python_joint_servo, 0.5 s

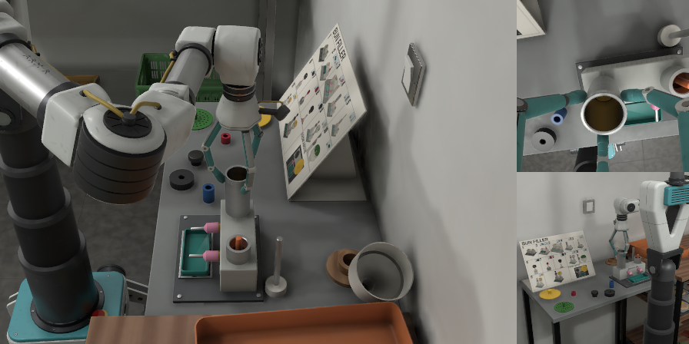R joints 74 49 -91 126 73 -86 -150, 458 -149 122, 0 0 -100, -66 -75 0, 48, tips 0 -29 200, 27 16 200, -26 15 200. Torso joints 481. Camera 397 -1047 897, 9 76 -64, 100 -9 3
arm.servo_j([1.290, 0.852, -1.597, 2.204, 1.271, -1.497, -2.621])
arm.gripper.move(0.048)
arm.move_thumb(0.000, -0.029, 0.200)
arm.move_index(0.027, 0.016, 0.200)
arm.move_middle(-0.026, 0.015, 0.200)
torso.move(0.481)

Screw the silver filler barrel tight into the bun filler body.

arm.servo_j([1.294, 0.853, -1.604, 2.205, 1.271, -1.490, -2.749])
arm.gripper.move(0.031)
arm.move_thumb(0.000, -0.010, 0.194)
arm.move_index(0.004, 0.002, 0.192)
arm.move_middle(-0.004, 0.002, 0.192)
